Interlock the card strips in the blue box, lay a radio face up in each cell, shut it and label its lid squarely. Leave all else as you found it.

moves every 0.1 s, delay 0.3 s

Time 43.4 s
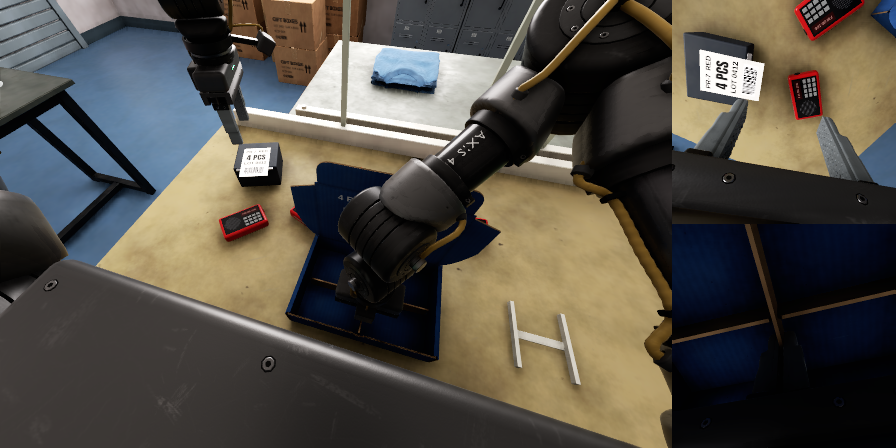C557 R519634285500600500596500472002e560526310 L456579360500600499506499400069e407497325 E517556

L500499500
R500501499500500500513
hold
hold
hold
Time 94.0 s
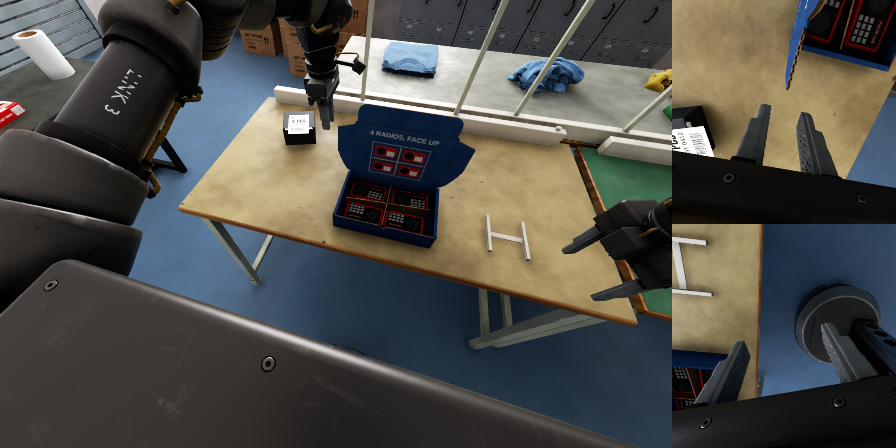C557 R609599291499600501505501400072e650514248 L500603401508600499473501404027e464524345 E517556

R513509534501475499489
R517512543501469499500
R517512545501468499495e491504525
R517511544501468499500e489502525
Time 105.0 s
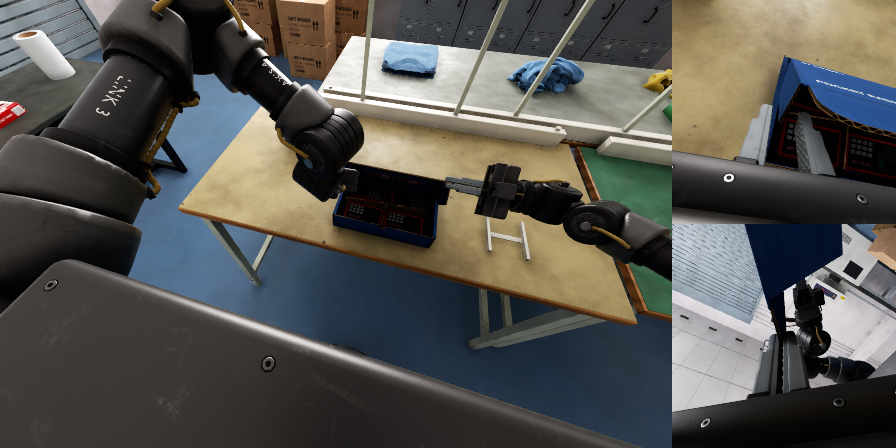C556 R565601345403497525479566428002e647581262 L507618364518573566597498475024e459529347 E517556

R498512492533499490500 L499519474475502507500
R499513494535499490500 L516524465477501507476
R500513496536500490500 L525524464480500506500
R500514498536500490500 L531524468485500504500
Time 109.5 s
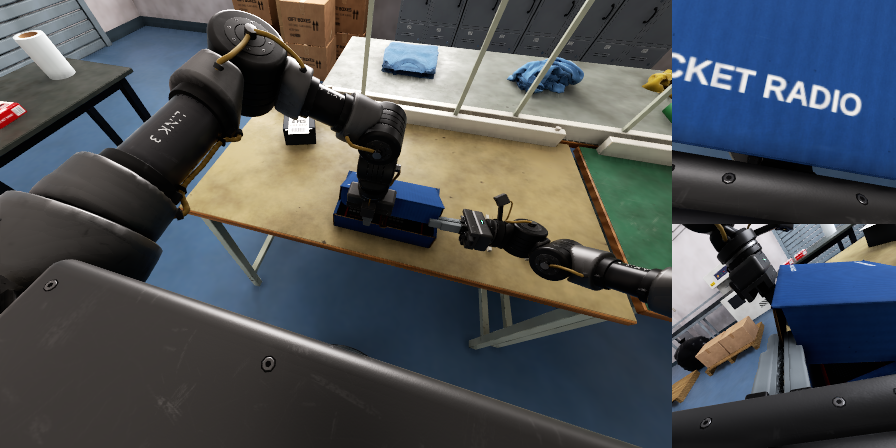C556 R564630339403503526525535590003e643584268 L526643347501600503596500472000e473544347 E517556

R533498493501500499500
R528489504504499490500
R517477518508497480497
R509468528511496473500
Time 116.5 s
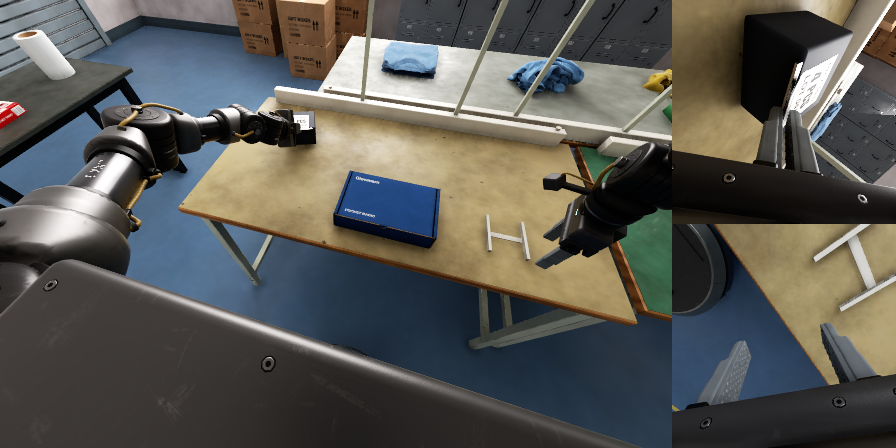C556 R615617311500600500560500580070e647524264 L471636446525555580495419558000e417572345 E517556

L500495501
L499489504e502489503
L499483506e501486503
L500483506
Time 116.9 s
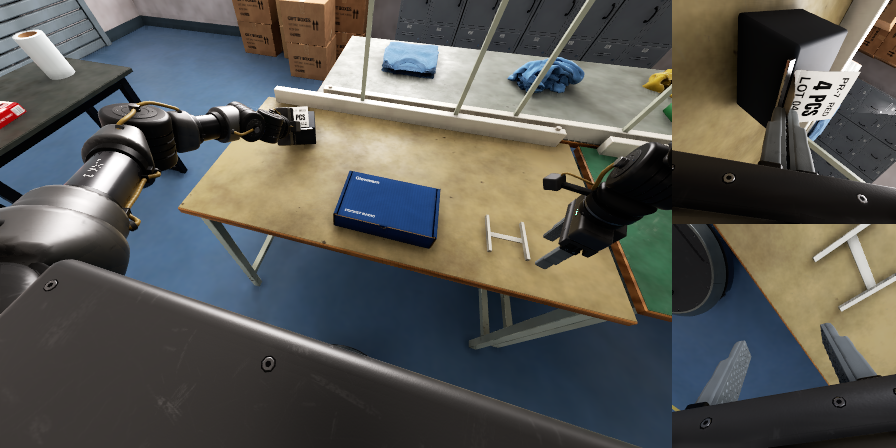C557 R615617310500600500560501580070e647524264 L471636446525555579496419558000e417572345 E517556

L500483506
L500482505
L499483503
L499482502
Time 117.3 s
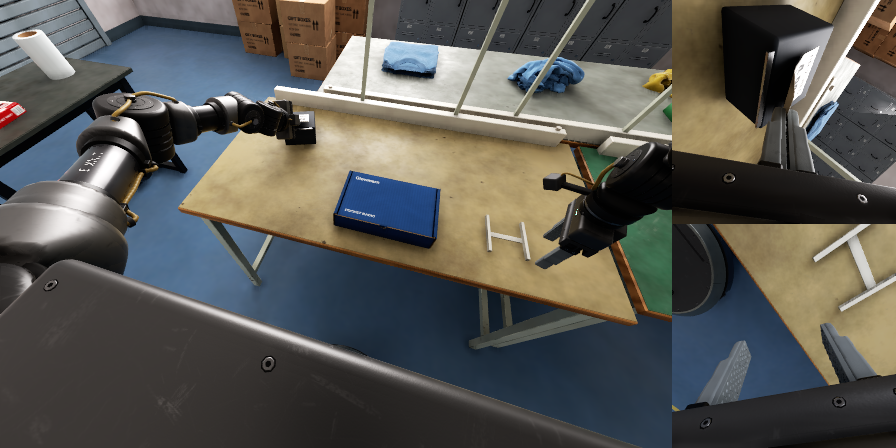C557 R615617310500600500560501580070e647524264 L471629448525556579496419558000e417567346 E517556

L500483500
L501482499
L501482498
L503483495
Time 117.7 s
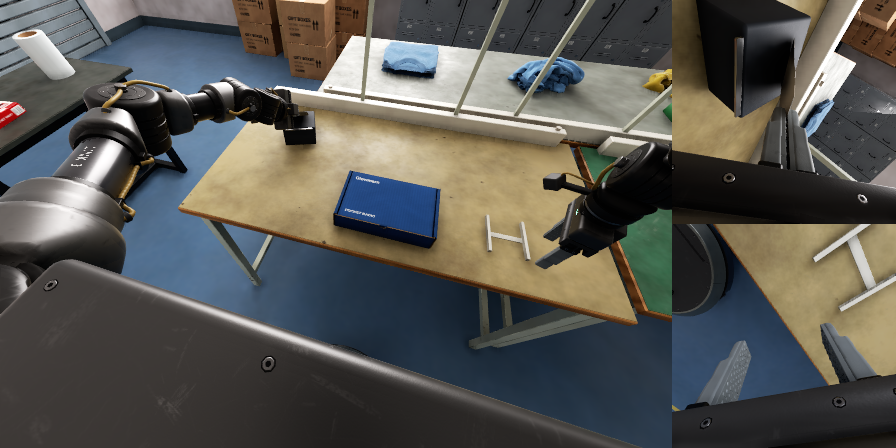C557 R615617310500600500560500580070e647524264 L471622449525556579495419559000e416563347 E517556

L516489481500502500500
L532496465499504500500
L542500456500505500500e496496499
L545500454500506500500
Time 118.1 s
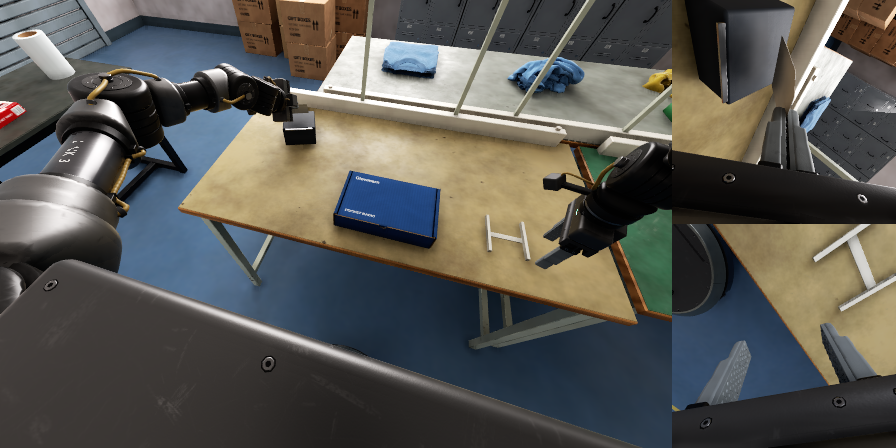C557 R615617310500600499560501580070e647524264 L472615448525556579495419558000e414560346 E517556

L545501453500506500500
L545502453500506500500
L545502453500505500500e514501505
L545501453499505500500e521498506
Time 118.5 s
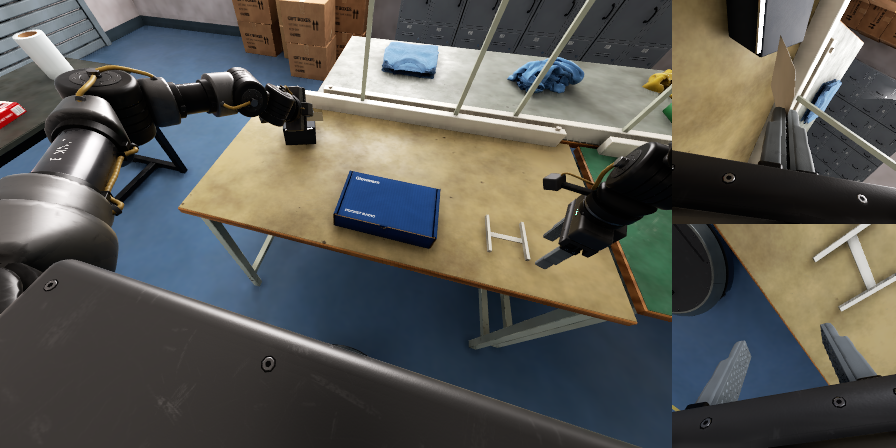C557 R615617310500600500560501580070e647524264 L487615432530556577500419559000e413559346 E517556

L544501454499506500500
L545502454500506500500
L545502454500506500500
L545502453500505500500e537504506
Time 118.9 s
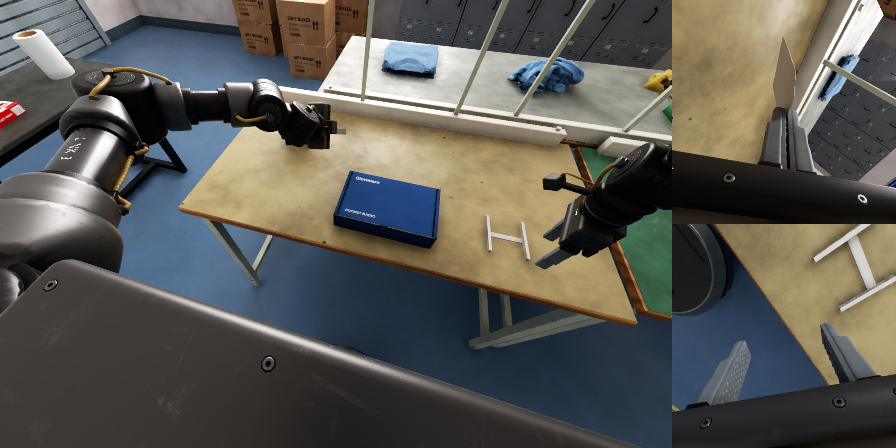C557 R615617310500600499560501580070e647524264 L508615409537556574505419559000e421559348 E517556

L544501454500505500500e541500505
L545500453500506500500
L544501453500506500500
L544502453500505500500
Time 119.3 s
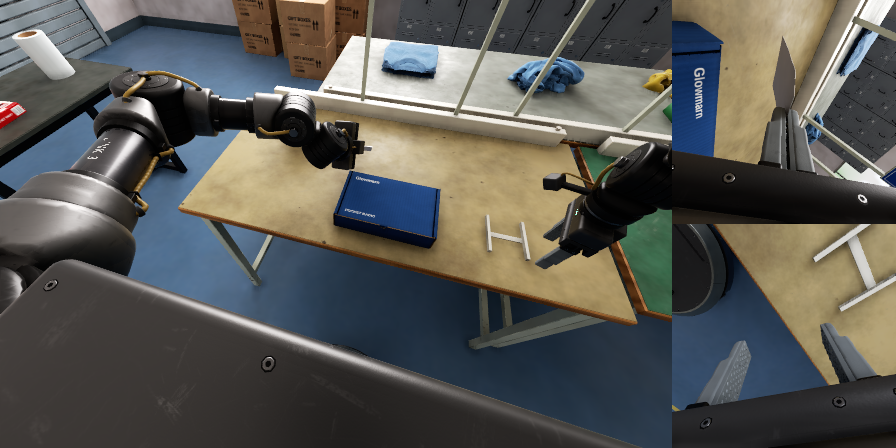C557 R615617310500600499560500580070e647524264 L527616390543556571509419558000e435561350 E517556

L545502453500505500500e556506495
L541501457500505500500e552503492
L526500473
hold
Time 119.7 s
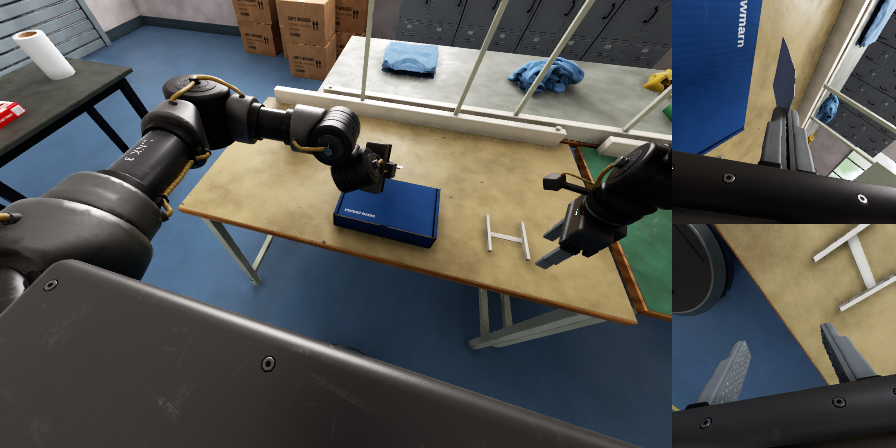C557 R615617310500600499560500580070e647524264 L545616370549556567514419557000e456564350 E517556

hold
L498500501
L499501500
L500506498500501501500
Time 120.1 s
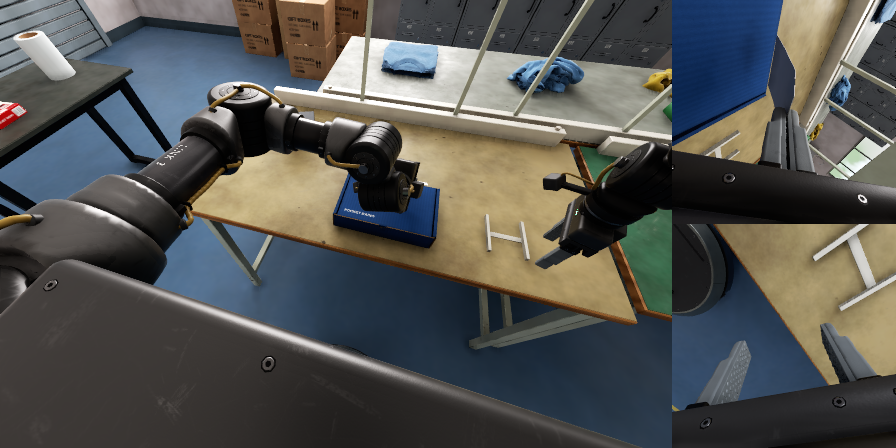C556 R615617311500600500560501580070e646524264 L554617361551556566516419556000e464565348 E517556

L499512498
L498516498499501500500
L497516498
L498514498
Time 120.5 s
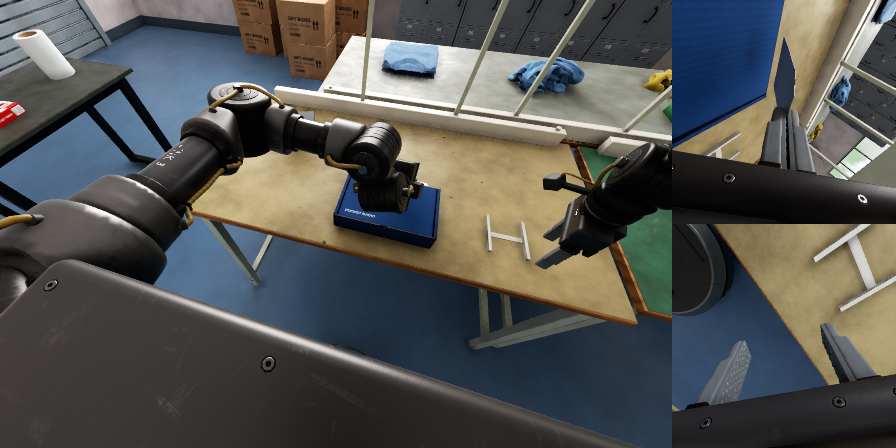C557 R615617310500600500560501580070e647524264 L554617360551556565516419556000e464566348 E517556

L499512497500501500500
L499510495
L498510494
L497511493
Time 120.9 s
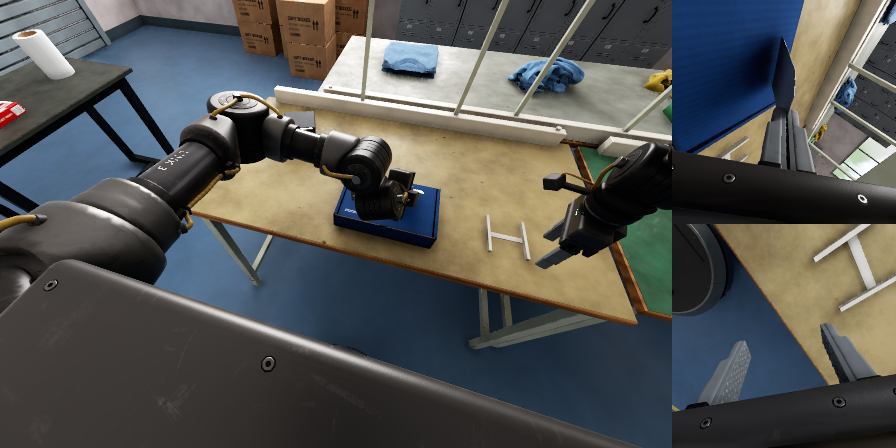C557 R615617310500600499560501580070e647524264 L554624359552556564517420557000e462569348 E517556

L497512493
L498512493
L498512493e502502499
L498513493
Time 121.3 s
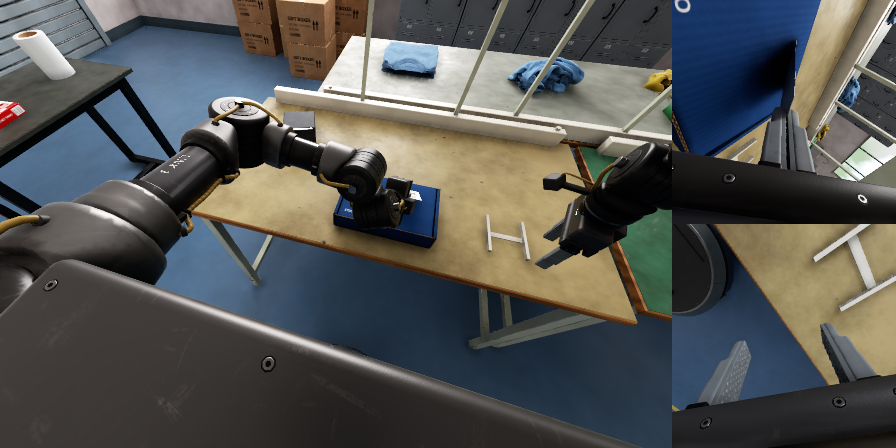C557 R615617310500600500560501580070e647524264 L553629357552557564517420557000e461572347 E517556

L498511495
L498511496
L499509497
hold
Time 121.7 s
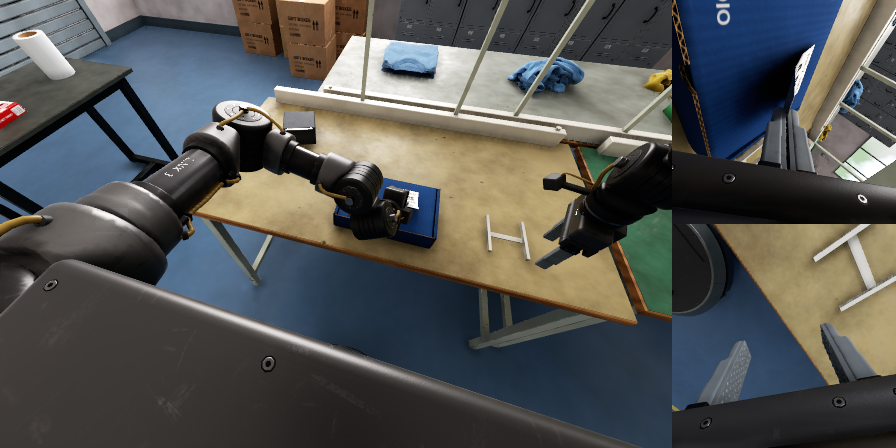C557 R615617310500600500560500580070e647524264 L552634354552556564517420557000e462574347 E517556

L500501499500500500514
hold
hold
hold
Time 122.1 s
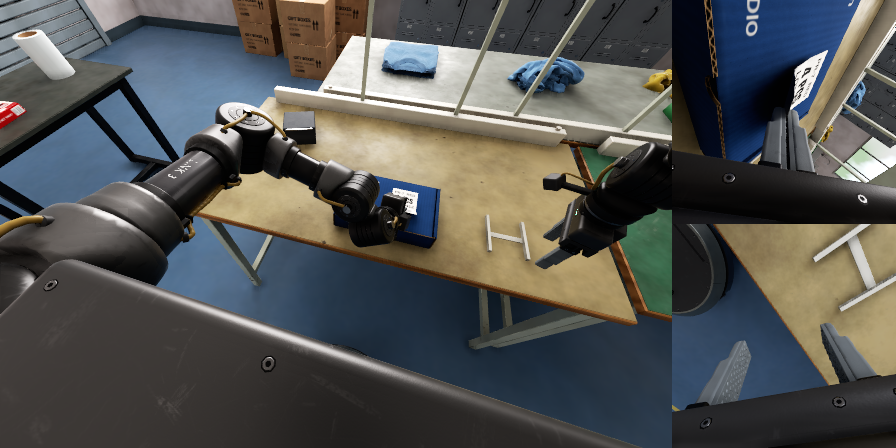C557 R615617310500600500560501580070e647524264 L552637353552556564517419557000e462574347 E517556

L500500500499500500503
L500501499494500502500
L500502499488500504503
L499502498484500505500
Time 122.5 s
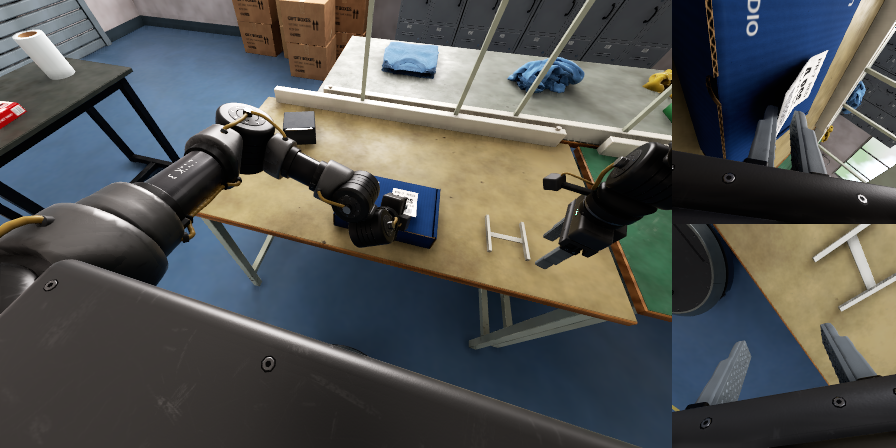C557 R615617310500600500560501580070e647524264 L552637353552556564517420557014e462574347 E517556

L498502496484500505500
L497502493486500504500
L497501491488499504500
L496499489
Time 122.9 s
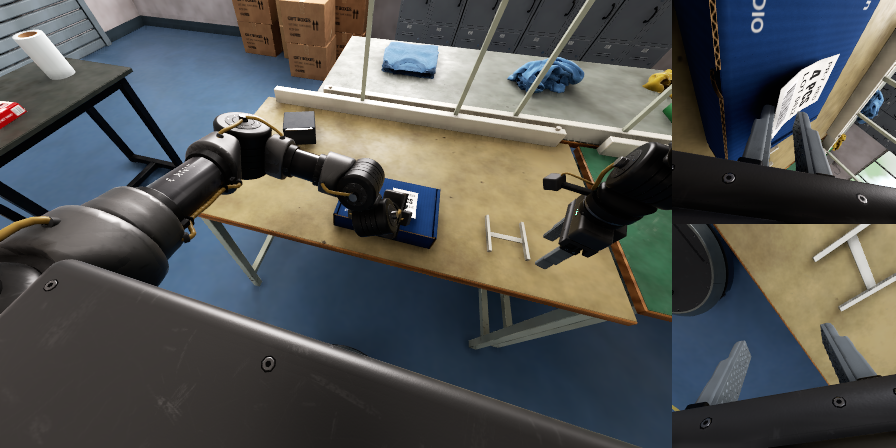C557 R615617310500600500560500580070e647524264 L552638353549568555521430568020e461578346 E517556

L497497488
L497492489502501499500
L498486493505500498500e506490501
L499482497508500498500e509486501
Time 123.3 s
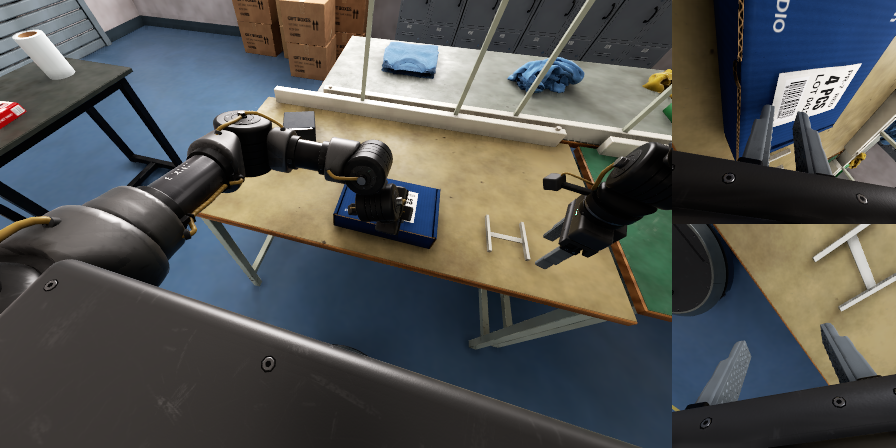C557 R615617310500600500560501580070e647524264 L550638348545578543524443579020e463576346 E517556

L501482500508500498500e510482502
L501488501505500499500e507486502
hold
L500499500501500500500
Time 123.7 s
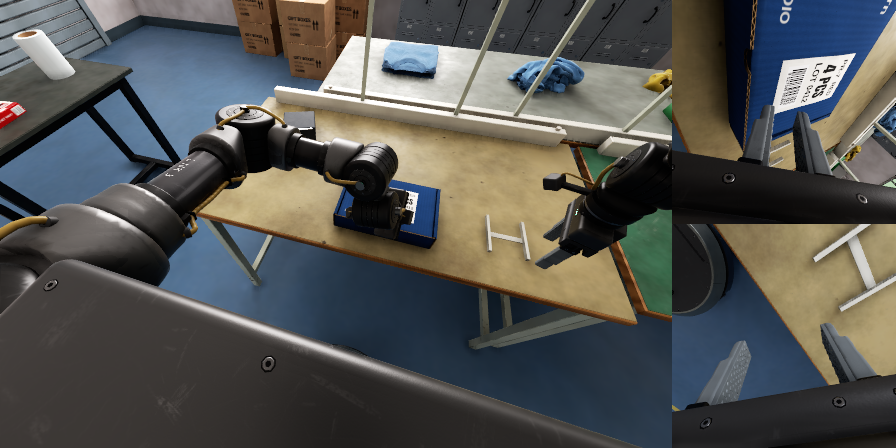C557 R615617310500600500560501580070e647524264 L549634346547574548523437575020e465573346 E517556

hold
hold
hold
hold
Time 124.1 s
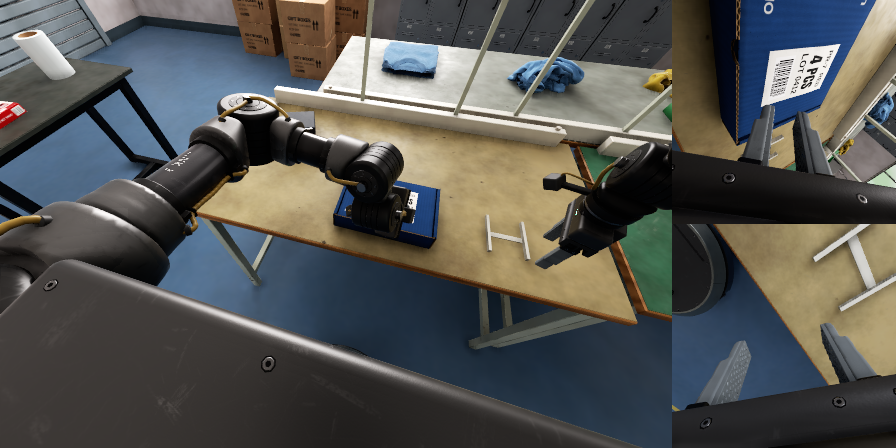C557 R615617310500600499560501580070e647524264 L550630346548571552522434571020e467569347 E517556

L499500500
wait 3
L505502516501502503494
L510505533503504507489
L512506542504504509500
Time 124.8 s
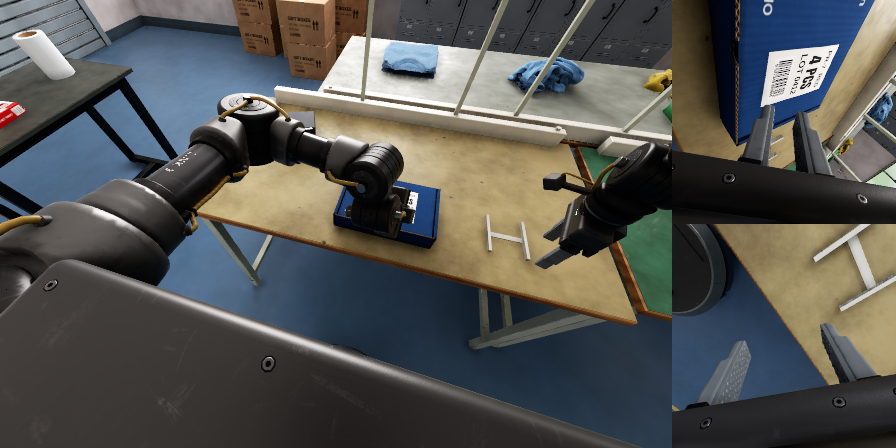C557 R615617310500600500560500580070e647524264 L549630346548571552522433571020e467569347 E517556

L513506542505504509485e506492501
L513505542505505508500e509489499
L513506540505505508500
L509513529503503506500
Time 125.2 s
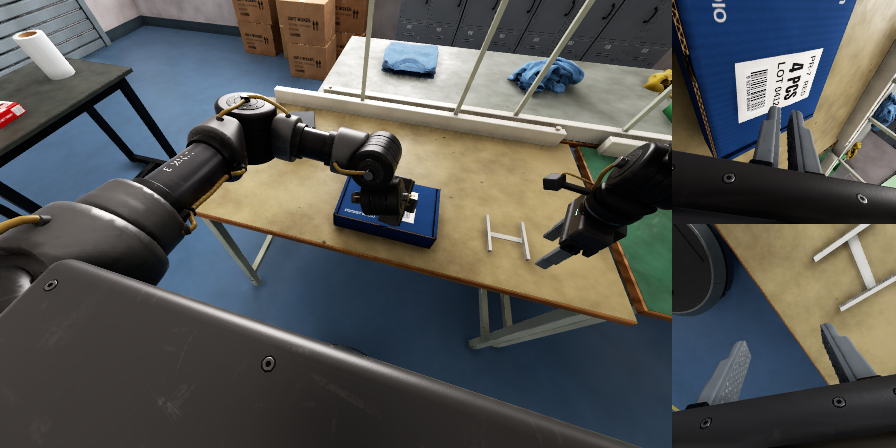C557 R615617310500600500560500580070e647524264 L553632357544573552530433568008e466569347 E517556

L505520516
L501520507501501501500
L500514502
L500507500
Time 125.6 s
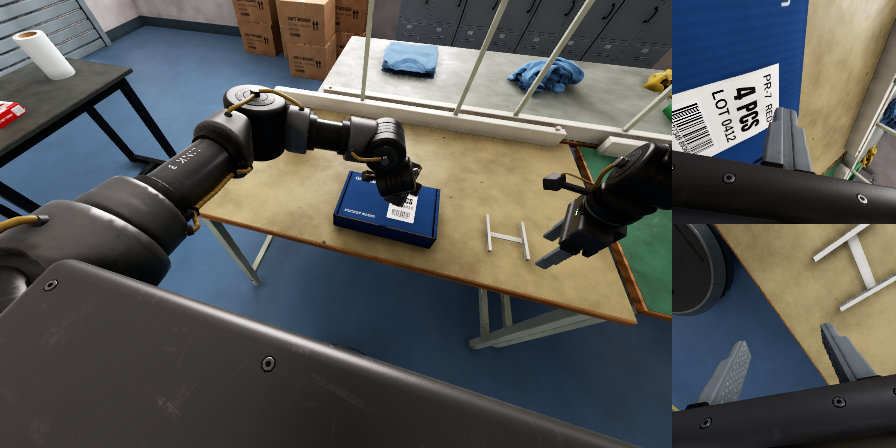C557 R615617310500600500560500580070e647524264 L558637373538575554542434562000e471568346 E517556

L500504499
L500500499
L499496497
L497495489
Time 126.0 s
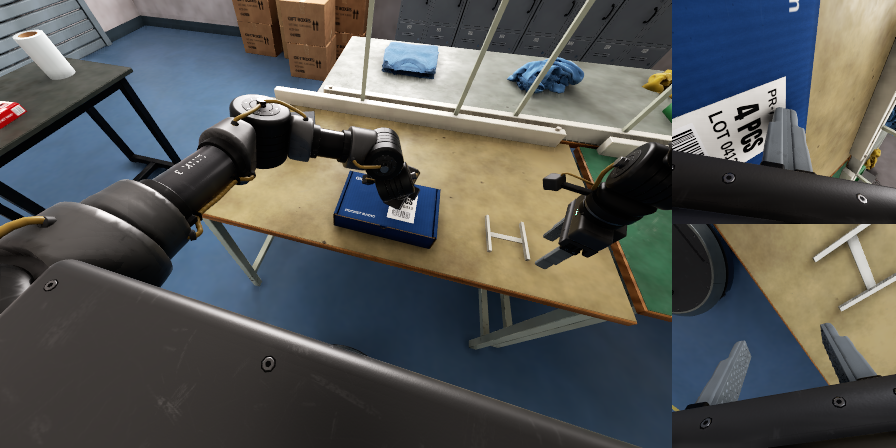C556 R615617311500600500560500580070e647524265 L558641375539574555542433561000e472570346 E517556

L494497481
L495503485
L498508494
L500508500
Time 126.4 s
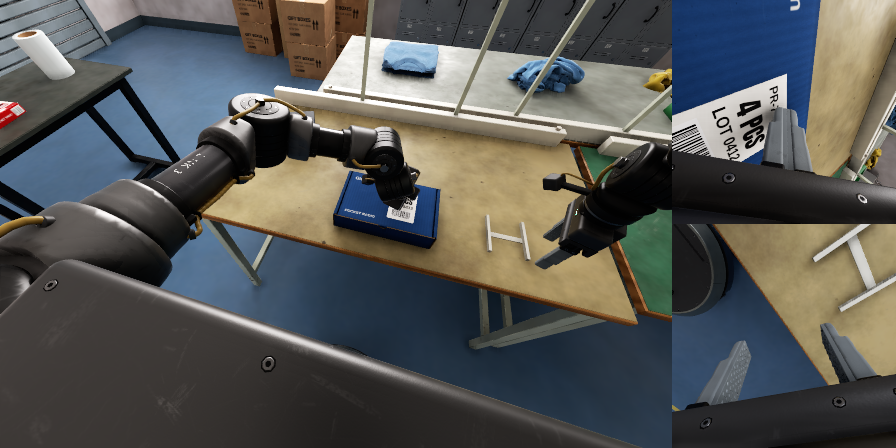C557 R615618310500600499560501580070e647524264 L558640372538575554543433561000e471569345 E517556

L500504500
L500500500
L499495498
L497495490e501495501
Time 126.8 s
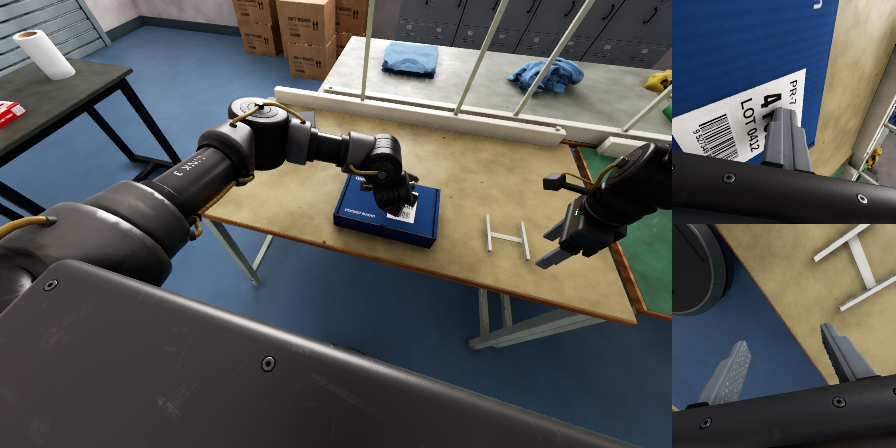C556 R615617311500600500560500580070e647524265 L557641369539574555542433561000e470571346 E517556

L494497482
L495504484
L498508493
L500508500
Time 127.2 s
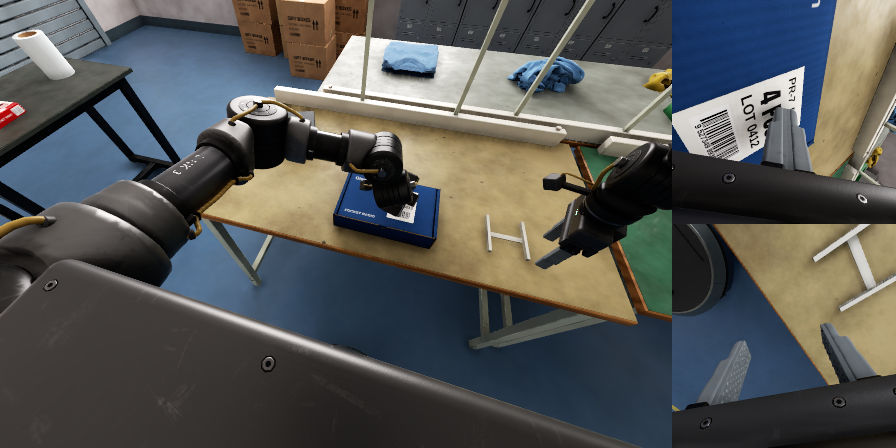C557 R615617310500600499560501580070e647524264 L555640366538575554543433561000e470570346 E517556

L500503501
L500499501
L500495499
L497495491
